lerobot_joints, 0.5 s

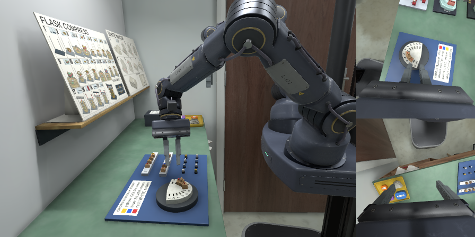R joints -9 10 5 97 -21 79 19, 410 -204 259, 0 0 -100, 0 100 0, 110. L joints 18 44 33 93 -67 87 -33, 476 295 90, -13 48 -87, 97 25 0, 20. Torso joints 474. Camera 325 804 368, 24 -93 -27, -97 -23 -5
{"right_j1.pos": -9.2, "right_j2.pos": 10.3, "right_j3.pos": 5.3, "right_j4.pos": 96.5, "right_j5.pos": -20.7, "right_j6.pos": 79.1, "right_j7.pos": 19.5, "right_grip.pos": 100, "left_j1.pos": 18.4, "left_j2.pos": 43.8, "left_j3.pos": 33.4, "left_j4.pos": 93.2, "left_j5.pos": -67.1, "left_j6.pos": 86.9, "left_j7.pos": -33.4, "left_grip.pos": 18, "t1.pos": 474.4}

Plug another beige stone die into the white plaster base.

{"right_j1.pos": -9.2, "right_j2.pos": 10.2, "right_j3.pos": 5.3, "right_j4.pos": 96.6, "right_j5.pos": -20.7, "right_j6.pos": 79.2, "right_j7.pos": 19.5, "right_grip.pos": 100, "left_j1.pos": 11.0, "left_j2.pos": 55.0, "left_j3.pos": 33.1, "left_j4.pos": 83.7, "left_j5.pos": -72.7, "left_j6.pos": 87.7, "left_j7.pos": -36.2, "left_grip.pos": 18, "t1.pos": 474.4}
